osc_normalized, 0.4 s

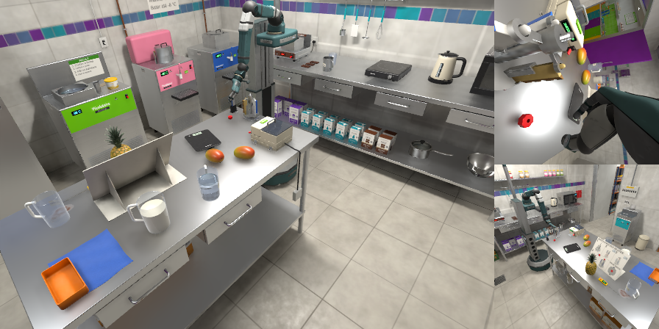R 129 -597 1048, -40 -42 -81, 72 -70 1, 22, tips 15 21 124, 16 72 125, 7 44 74. Base. Camera 1482 -1837 1823, -57 58 -59, 74 67 -5

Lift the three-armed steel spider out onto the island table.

[0.095, 0.091, 0.282, -0.001, 0.008, 0.059, 0.56, 0.000, 0.000, 0.000, 0.000, 0.000, 0.000, 0.000, 0.000, 0.000, 0.000, 0.000, 0.000]
